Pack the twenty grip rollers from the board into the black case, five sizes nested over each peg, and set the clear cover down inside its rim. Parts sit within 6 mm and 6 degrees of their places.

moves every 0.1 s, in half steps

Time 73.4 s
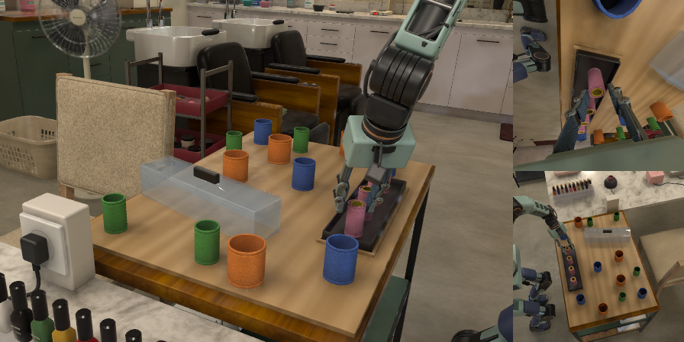C522 R553589446497589545400500493043e603458445

R492452578499502498503
R488466596
R485480603500502500508
R486492605
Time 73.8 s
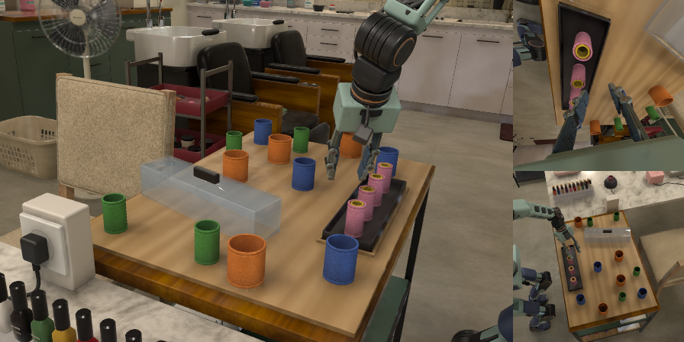C522 R551581465498589545400500494051e612455450

R487498606503502501505e507508540
R487500604502504499500
R485500603
R484498606501502502500
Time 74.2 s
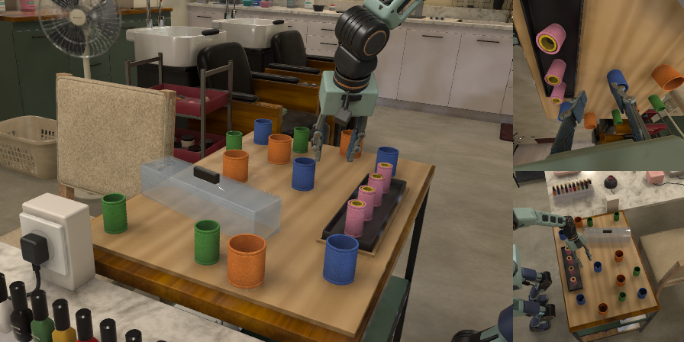C522 R547581488499589545400501497056e612457458

R488498608501502502500
R487500606
R485500603501502502500e500526548
R485500607e499530551
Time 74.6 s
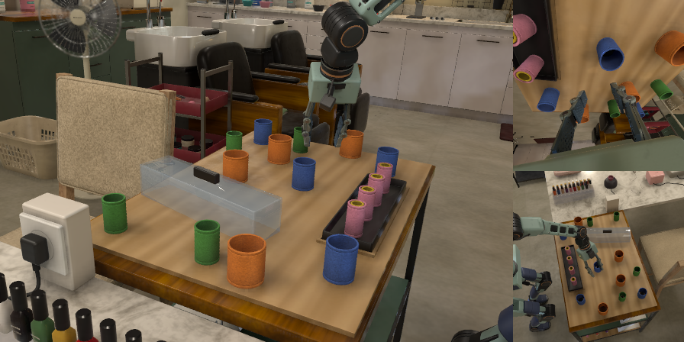C522 R544581511499589545400500498056e612462468

R487498606503502501500e497532548
R487498604503502501500
R486498605501502502500
R486500605501502502500
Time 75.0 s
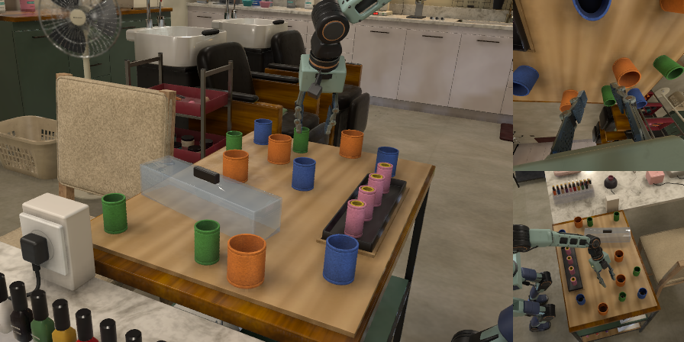C522 R541581534500589545400500500056e611470479

R485500603
R485502591503502501500
R488502580
R491504558e496534530
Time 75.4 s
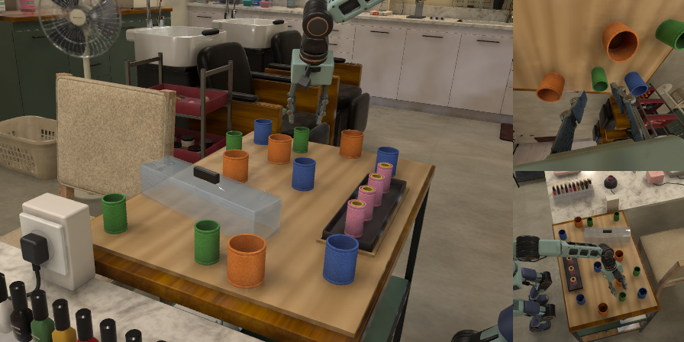C522 R538581555501589545400500502056e609479487

R495504535501500502500e500522521
R496506518
R497508506
hold
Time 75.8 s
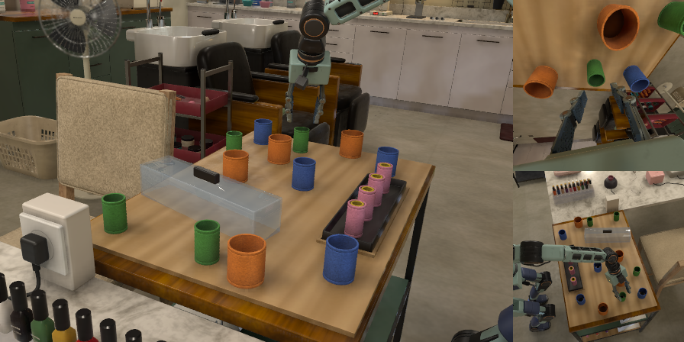C522 R538583560501589545400500502056e608483490

hold
hold
hold
hold
R499516498
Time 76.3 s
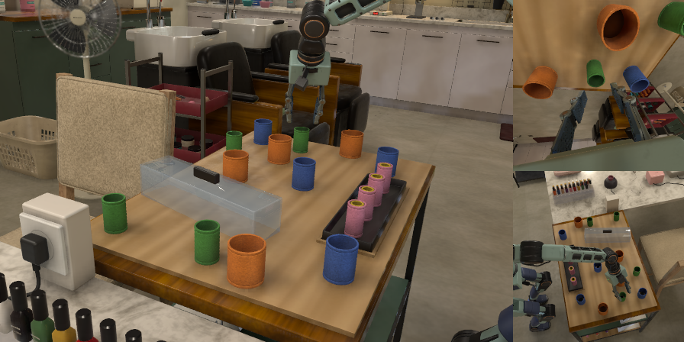C522 R538583560500589546400500502056e608483490

R499534498
R499548498
R500550500
R500540500
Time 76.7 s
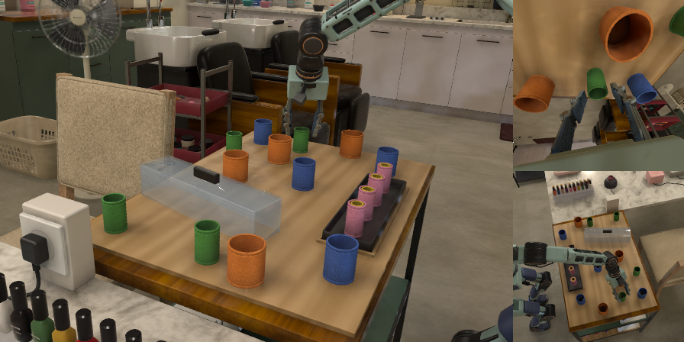C522 R538593560501589545400500502056e606487491

R500526500500500500460
R498512501500500500460
R500506500500500500460
R500504500500500500460
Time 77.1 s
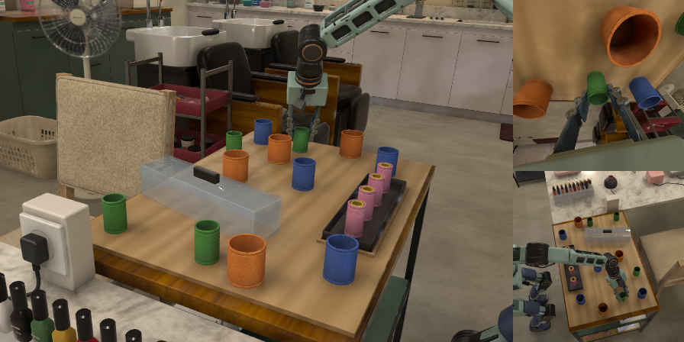C522 R538595560501589546400500502040e605488492

R500502500500500500490
R500502500500500500490
R500502500500500500490
hold
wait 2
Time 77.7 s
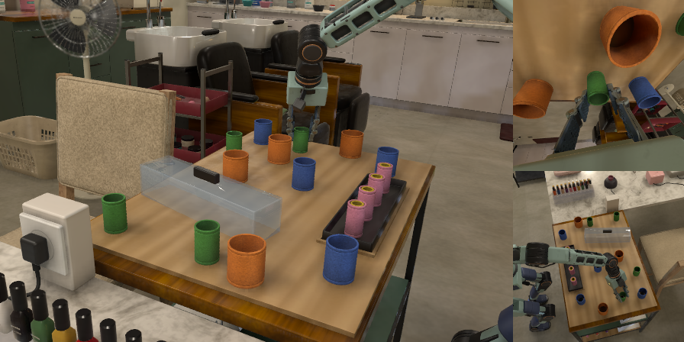C522 R538595560501589546400500502039e605488492

R502478496
R507450489e521470493
R518426471
R531424453
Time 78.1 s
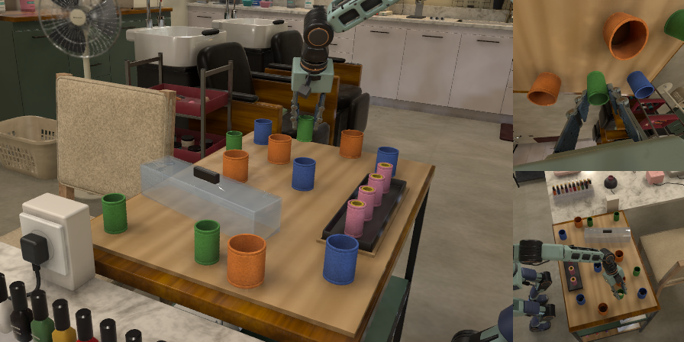C522 R540584555500589546400499502039e609482489

R540436433
R548454422497500499500
R553470415
R555480411499498498500e540442445
